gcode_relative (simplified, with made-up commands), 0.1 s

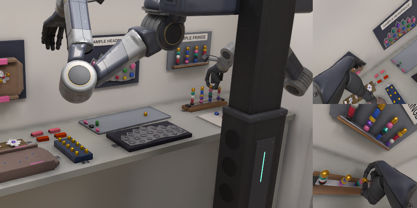R 456 -353 900, 5 -1 -100, 94 -34 5, 3, tips 14 34 106, 22 58 108, 7 45 62, -10 43 56, -22 42 51. L 355 400 1149, 0 0 -100, -100 0 0, 96, tips 15 12 123, 21 -106 124, 4 -106 125, -13 -107 122, -28 -104 102. Base. Camera -941 947 1434, 77 -55 -31, -57 -82 6

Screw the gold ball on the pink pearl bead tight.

T1 G91 G1 X-0.4 Y-0.3 Z0.1 A0.1 B-0.1 C-7.6 S0.0
